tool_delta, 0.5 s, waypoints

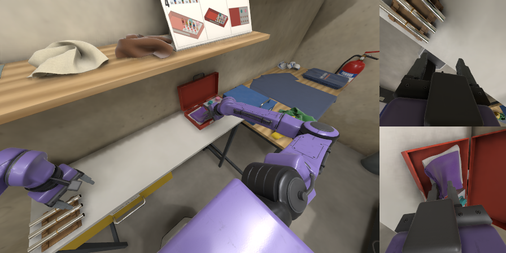R 110 562 603, -40 77 50, -47 -64 60, 24. L -387 484 124, 1 100 -1, 37 0 93, 74. Base. Head -38 48. Camera 616, 0 74 67, 100 0 0

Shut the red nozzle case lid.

R498514464506500500500 L500500500 B500500500
